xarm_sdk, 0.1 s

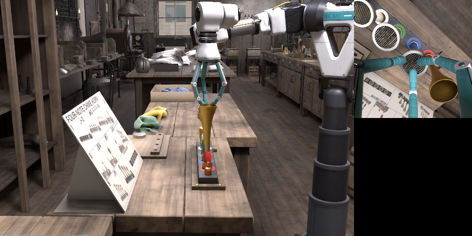R 577 -211 232, 0 -1 -100, 63 78 0, 19, tips 0 -21 197, 12 7 197, -11 7 197. Base. Camera 1578 601 471, -71 -67 -22, -69 73 -1
arm.set_servo_cartesian([577.4, -210.9, 232.2, -179.9, 0.4, 141.1])
arm.set_gripper_position(95)
arm.move_thumb(0.0, -20.8, 197.4)
arm.move_index(12.4, 7.4, 196.6)
arm.move_middle(-11.2, 6.8, 196.7)
base.move(0.0, 0.0, 0.0)

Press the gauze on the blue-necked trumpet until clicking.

arm.set_servo_cartesian([578.2, -210.4, 220.2, -180.1, 0.0, 141.2])
arm.set_gripper_position(0)
arm.move_thumb(0.0, -6.3, 193.5)
arm.move_index(-0.6, -0.6, 191.6)
arm.move_middle(0.8, -0.2, 191.8)
base.move(-0.1, -0.1, 0.0)
